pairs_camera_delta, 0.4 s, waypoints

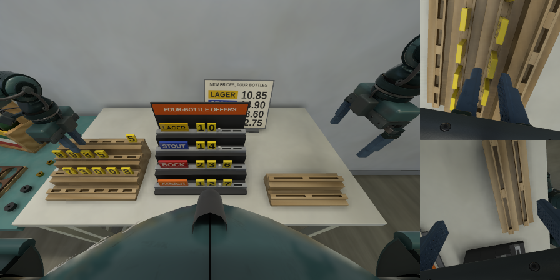R 372 -14 400, 1 67 75, 0 75 -67, 110. L -438 18 496, 1 67 75, 0 -75 67, 22. Base. Head 0 48. Camera 532, 0 -67 -74

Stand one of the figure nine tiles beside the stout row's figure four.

R: position x=+0 y=+0 z=+0 | L: position x=-51 y=+6 z=+12 rotation rx=+0.0 ry=-0.2 rz=+0.2
